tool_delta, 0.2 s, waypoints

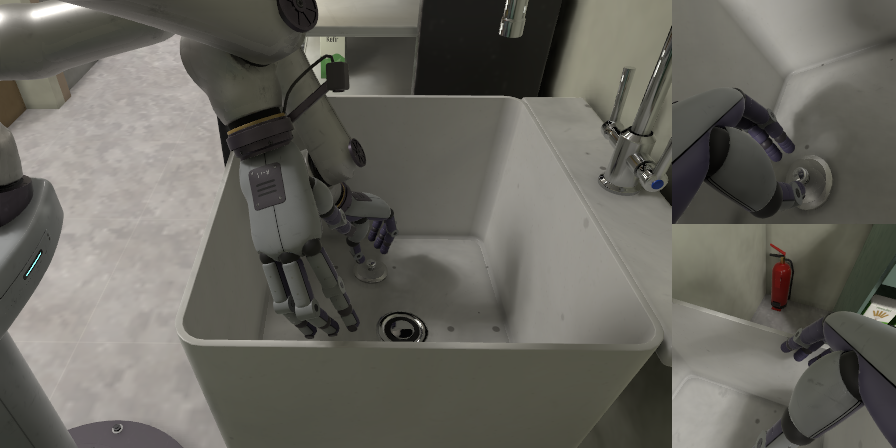R 4 390 407, 43 89 16, -3 20 -98, 106, tips 16 -12 136, 28 115 137, 5 116 138, -18 116 134. L 66 659 740, 5 100 4, -82 7 -58, 33, tips 16 -27 137, 25 -76 138, 6 -76 138, -14 -77 134. Camera 717, 0 63 78, 100 0 0

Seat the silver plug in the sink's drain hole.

L500501526500500500483t500490500i499510500m500510500r501510500
